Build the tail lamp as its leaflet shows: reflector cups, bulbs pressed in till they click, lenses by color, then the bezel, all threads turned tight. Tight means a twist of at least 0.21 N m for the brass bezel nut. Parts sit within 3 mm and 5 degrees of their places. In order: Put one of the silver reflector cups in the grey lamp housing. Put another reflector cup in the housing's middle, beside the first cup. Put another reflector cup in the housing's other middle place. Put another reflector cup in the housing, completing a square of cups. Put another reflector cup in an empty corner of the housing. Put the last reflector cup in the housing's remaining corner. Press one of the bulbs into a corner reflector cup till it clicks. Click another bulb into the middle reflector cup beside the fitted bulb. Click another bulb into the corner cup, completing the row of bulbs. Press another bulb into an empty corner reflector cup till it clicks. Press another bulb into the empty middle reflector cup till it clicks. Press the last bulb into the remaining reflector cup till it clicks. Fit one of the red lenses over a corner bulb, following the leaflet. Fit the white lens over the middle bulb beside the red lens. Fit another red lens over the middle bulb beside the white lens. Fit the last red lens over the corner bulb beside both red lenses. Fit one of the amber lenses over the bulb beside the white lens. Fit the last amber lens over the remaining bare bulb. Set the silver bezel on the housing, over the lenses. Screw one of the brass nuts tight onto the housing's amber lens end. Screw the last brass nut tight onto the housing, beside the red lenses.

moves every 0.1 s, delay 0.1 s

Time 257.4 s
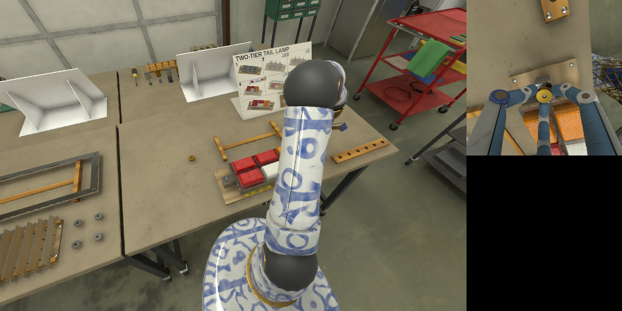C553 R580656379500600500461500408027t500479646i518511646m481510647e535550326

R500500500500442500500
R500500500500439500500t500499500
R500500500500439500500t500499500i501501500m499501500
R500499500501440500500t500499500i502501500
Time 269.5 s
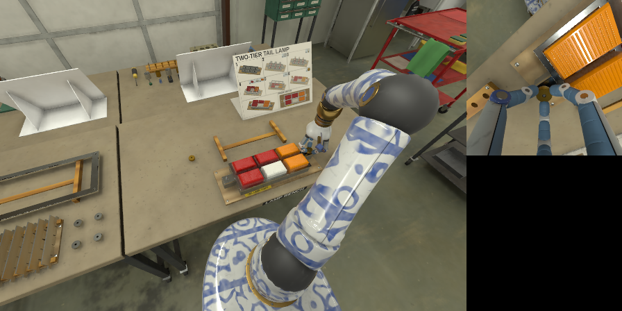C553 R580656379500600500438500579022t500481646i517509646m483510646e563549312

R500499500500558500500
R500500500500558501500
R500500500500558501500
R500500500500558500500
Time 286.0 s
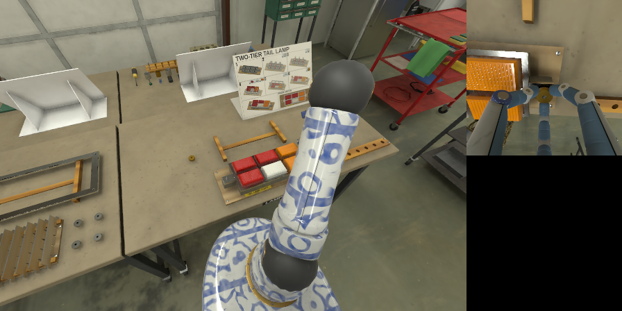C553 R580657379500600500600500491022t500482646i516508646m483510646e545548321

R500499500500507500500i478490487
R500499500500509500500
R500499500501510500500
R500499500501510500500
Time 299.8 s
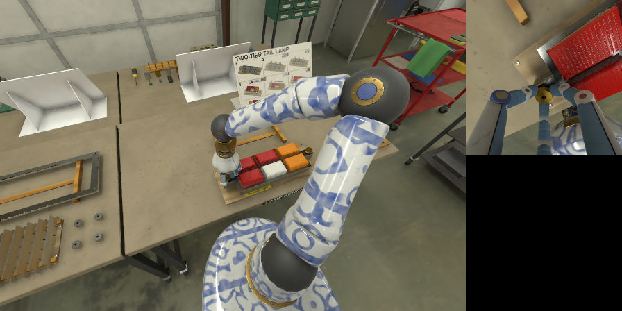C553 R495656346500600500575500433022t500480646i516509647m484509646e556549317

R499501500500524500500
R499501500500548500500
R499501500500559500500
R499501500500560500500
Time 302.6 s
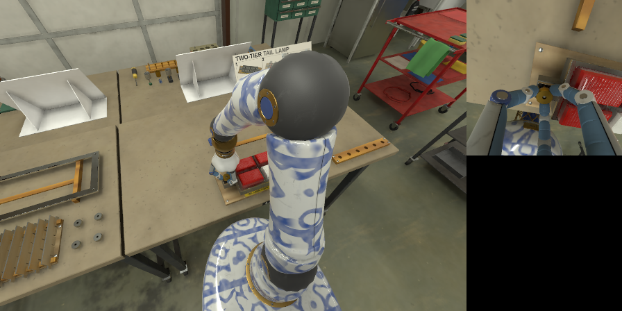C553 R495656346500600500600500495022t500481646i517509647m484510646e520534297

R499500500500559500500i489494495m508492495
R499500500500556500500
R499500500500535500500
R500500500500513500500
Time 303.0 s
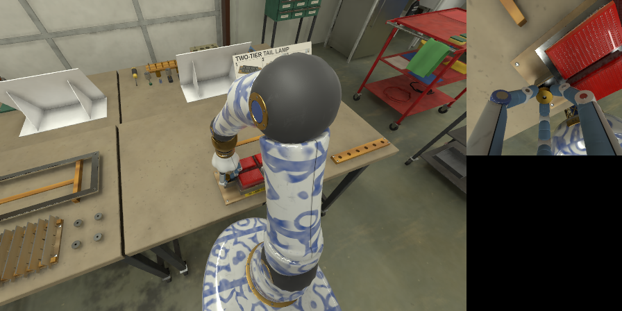C553 R495656346500600500566500425022t500481646i517509647m484510646e517534296

R500500500501502500500
hold
hold
R499500500499501500500t500506497i491495496m506495497
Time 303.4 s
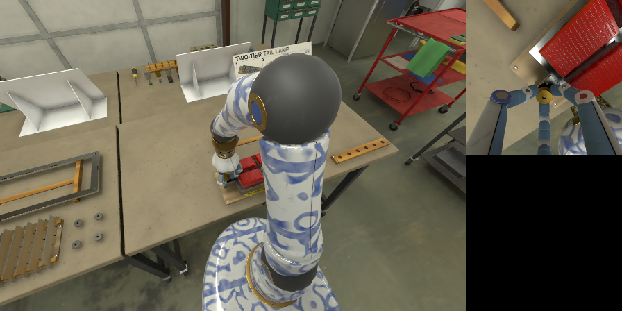C553 R495656346500600501562500422022t500481646i517509647m484510646e517534295

R499499500t500502499i497498499m502498499
R500499500500499500500t500499500i501500500m499500500
R500498500500493500500t500499500i501501500m499500500
R500498500500473500500t500498500i501501500m498501500
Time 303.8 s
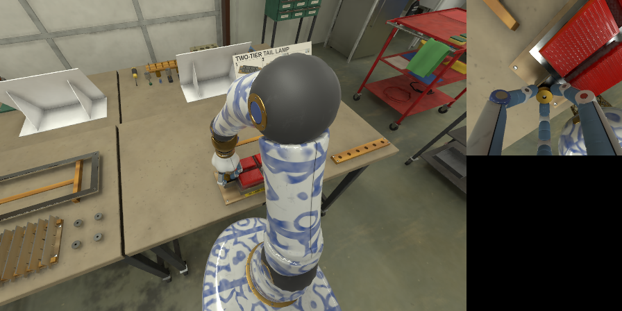C553 R495656346500600500563500422025t500479646i518510647m483510646e517534295

R500499501500452500500t500498500i502501500m498501500
R500500500500442500500t500498500e509500504
R500500500500440500500t500499500
R500500500500439500500i502501499m499501500
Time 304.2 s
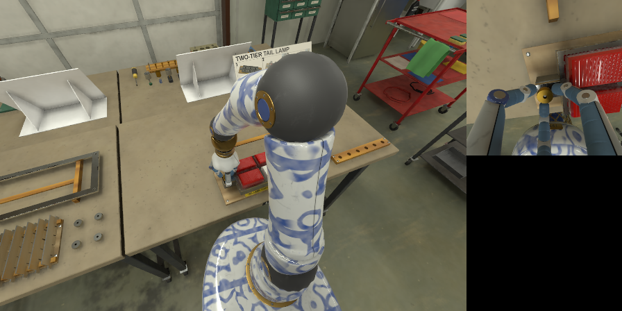C553 R495656346501600500598499479029t500477646i520511647m481511646e519534296

R500500500500441500500t500499500m499501500
R500500500500440500500m499501500
R500500500500440500500
R500500500500440500500m499500500
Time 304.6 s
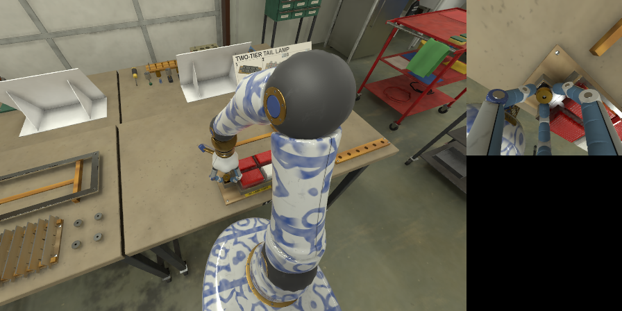C553 R495656346500600500579499562032t500476646i522512646m480512646e522534297

R500500500499440500500
R500500500499440500500i499500500
R500500500500440500500
R500500500500440500500
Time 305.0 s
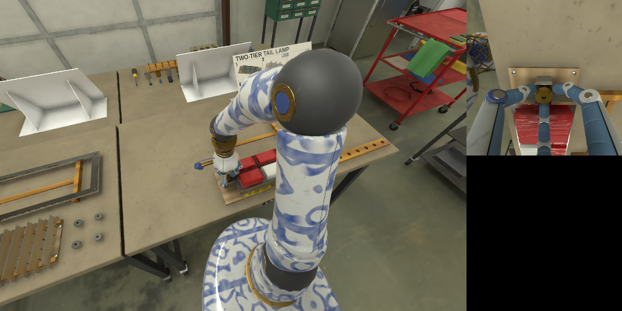C553 R495656346500600500503500600032t500476646i521512646m479512646e524534299

R500499500500440500500e511501505
R500499500500440500500
R501500500500440500500
R500500500500440500500
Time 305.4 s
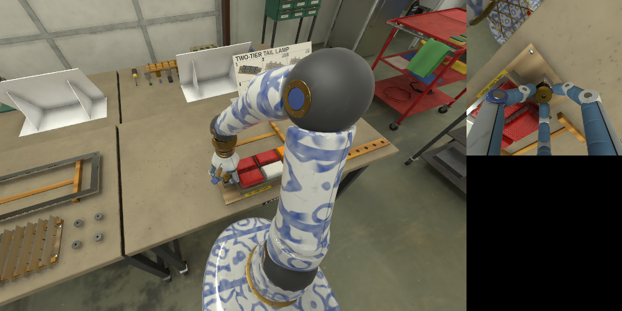C553 R495656346500600500426500567032t500476646i521512646m479512646e528534300

R500500500500439500500
R500500500500439500500
R500500500500440500500
R500500500500440500500
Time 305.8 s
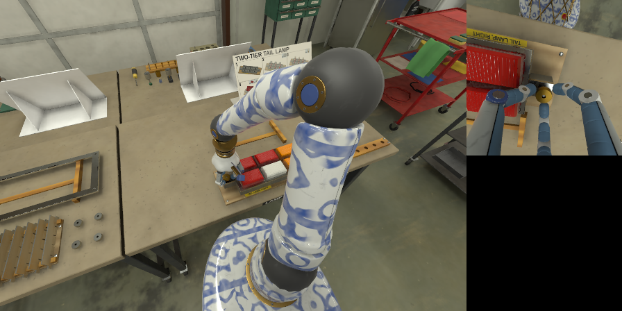C553 R495656346500600500401500486032t500476646i521512646m479512646e532535302

R500500500500440500500e517506509
R500500500500440500500
R500500500501440500500
R500500500501440500500
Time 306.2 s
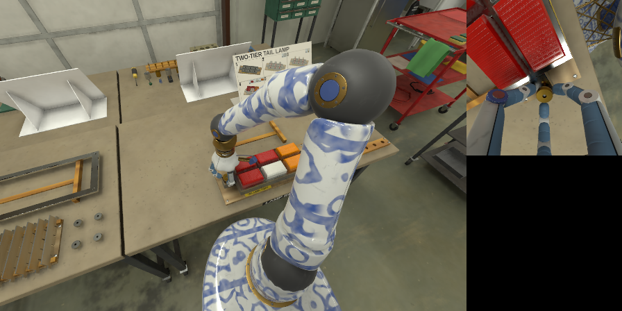C553 R495656346500600500448500415032t500476646i521512646m479512646e538537306

R500500500500440500500
R501500500500440499500
R500500500500443500500
R500500500500454500500
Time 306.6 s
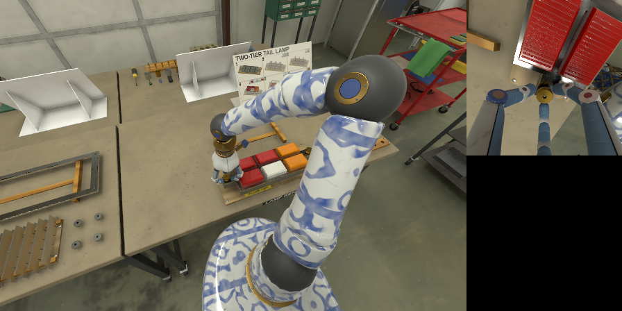C553 R495656346500600500532500405032t500476646i521512646m479512646e547541311

R500501500500468500500t500501500i499499500m502499500
R500501499500482500500t500504500i497498500m504498500
R500500499500492500500
R500500500500500500500t500504500i496498500m504498500
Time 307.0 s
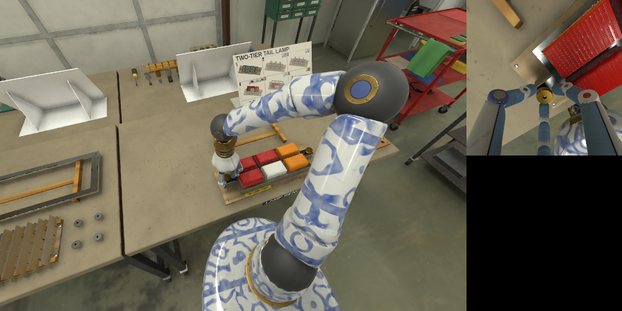C553 R495656346500600500567500426028t500479646i519511646m481511647e553546315

R500500500500509500500t500504500i496498500m504498500
R500500500500528500500t500501500i499499500m502499499
R500500500500547500500t500503498i495497497m506496497
R500500500500557500500t500506497i490495495m509493495
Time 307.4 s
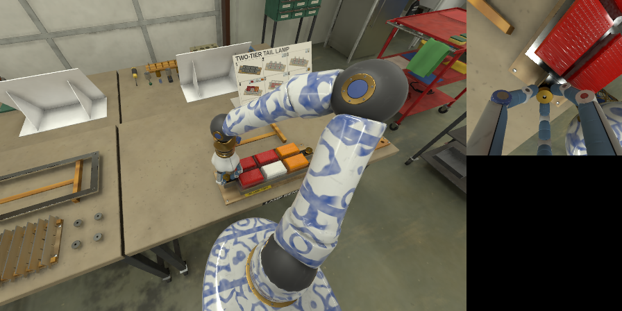C553 R495656346500600500546500411024t500480647i518510647m483511647e551544313

R500500500500558500500t500508496i489495494m510492494
R500499500500558500500i489496495m509493495
R500499500500557500500
R500499500500558500500i490496496e484493491
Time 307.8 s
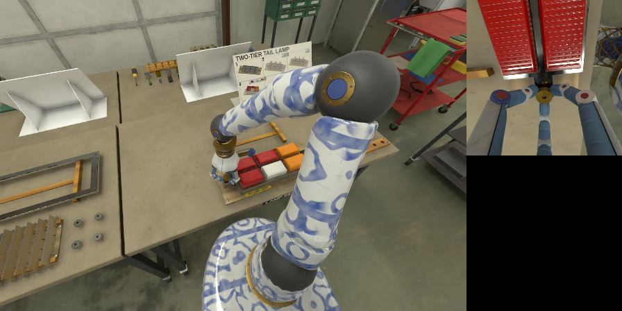C553 R495656346500600500465500406022t500481646i517509646m484510646e541539308

R500499500500558500500
R500499500500558500500
R500499500500558500500
R500499500500558500500
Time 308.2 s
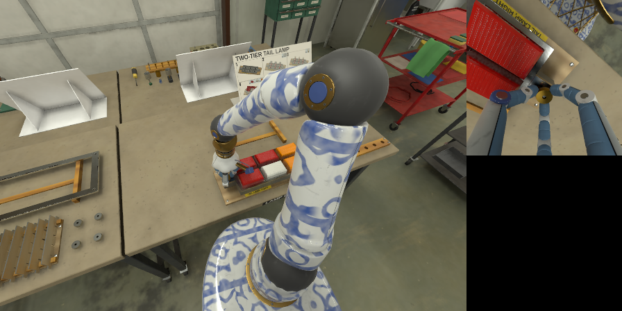C553 R495656346500600500407500464022t500481646i517509646m484510646e535536304

R500499500500558500500
R500499500500558500500
R500499500500557500500
R500499500500557500500
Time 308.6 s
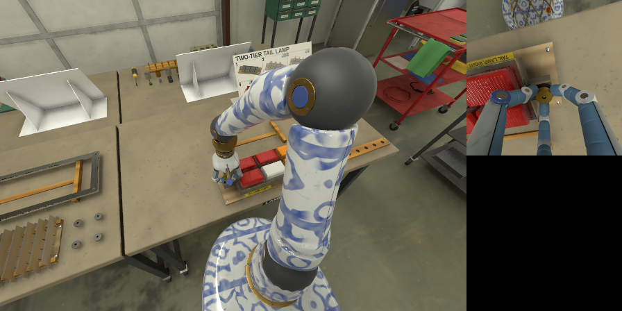C553 R495656346500600500411500546022t500480646i517509646m484509646e529535301

R499499500500558500500
R500499500500558501500
R500499500500557501500
R500499500500557500500
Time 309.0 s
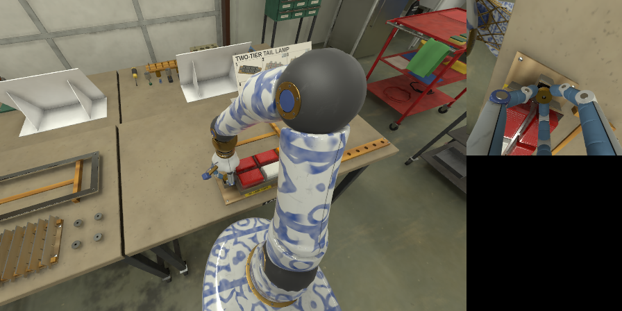C553 R495656346500600500475500597022t500480646i517509646m484509646e525534299

R499499500500558500500m509493495
R499499500500559500500
R500499500500558500500
R500499500500557500500
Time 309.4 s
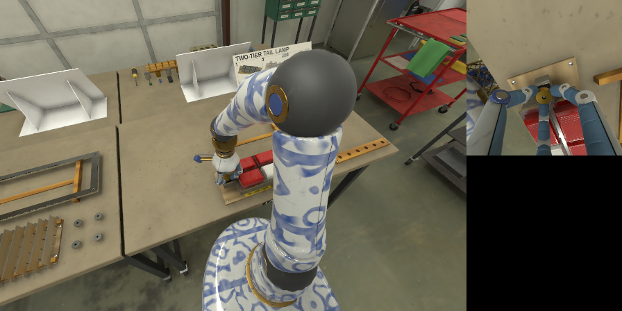C553 R495657346500600500555500583022t500481646i516510646m483509646e522534298

R500499500500558500500e498499498
R499499500500557500500
R500499500500557500500
R499499500500558500500
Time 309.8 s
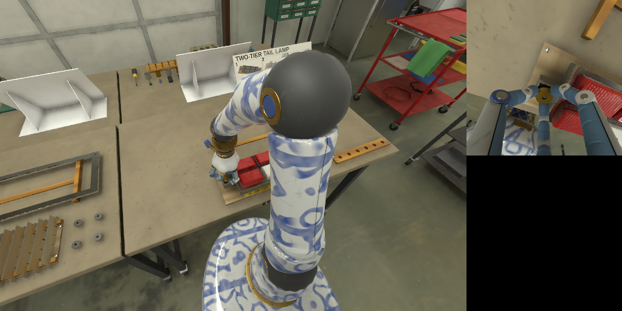C553 R495657346500600500599500515022t500481646i516510646m483509646e520534297

R499499500500559500500
R500499500500558500500
R500499500500554500500
R500499500500534500500
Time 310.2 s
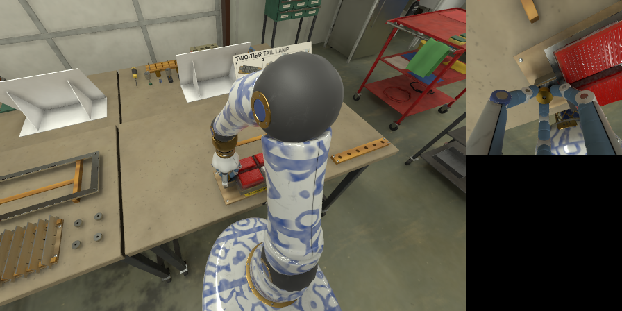C553 R495657346500600500577500436022t500481646i517510646m483510646e518534296

hold
R499499500500502500500
hold
hold
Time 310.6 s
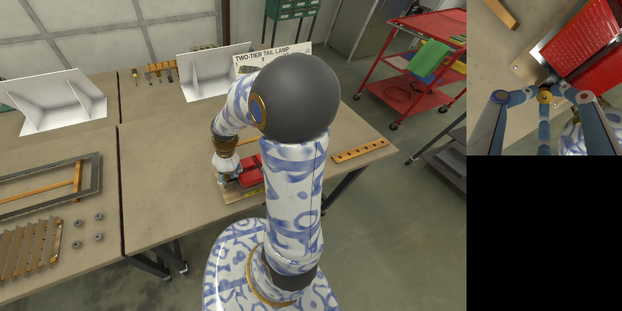C553 R495657346500600500562500421022t500481646i517510646m483510646e517534296

R500499500500501500500t500505498i493496496m507494496
Rt500502499i498498499m502498499
R500498500500499500500t500499500i501500500m499500500
R500498500500492500500t500499500i501501500m499501500
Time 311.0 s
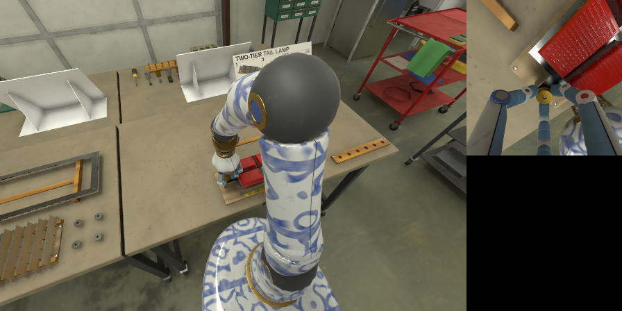C553 R495657346500600500561500421024t500480646i517510646m483510646e517534296

R500498500501473500500t500498500i501501500m498501500
R500499500501453500500t500498500i501501500
R500500500500442500500
R500500500500440500500
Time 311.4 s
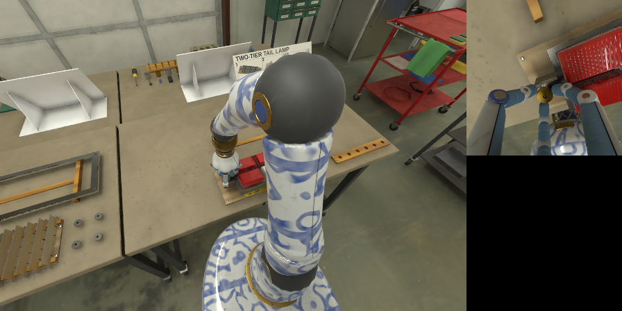C553 R495656346500600500591500458028t500478646i519512646m481511646e518534296

R500500500500440500500t500499500i501501500m499501500
R500499499500440500500i502500500m499501500
R500500500500440500500t500499500
R501500500500440500500t500499501i501500500
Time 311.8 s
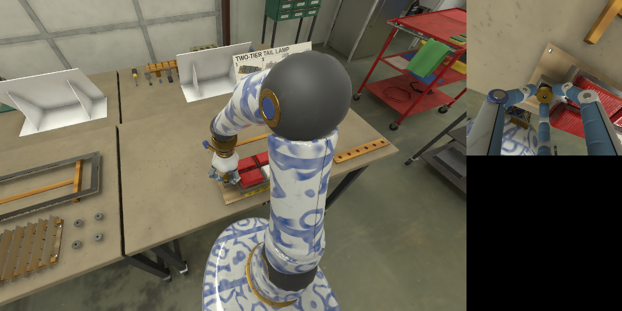C553 R495656346500600500591500543031t500477646i520512646m480512646e520534297

R501500500500440500500e509501504
R500500500500440500500m499500500
R500500500500440500500t500499500
R500499500500439500500
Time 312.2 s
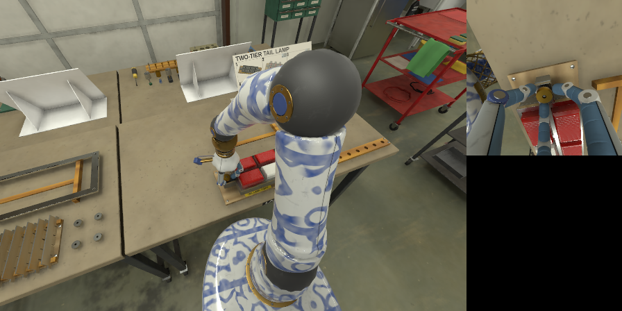C553 R495656346500600500526500597032t500476647i521512647m479512647e523534298

R500499500500439500500
R500500500500439500500
R500500500500440500500
R500500500500440500500e511502506
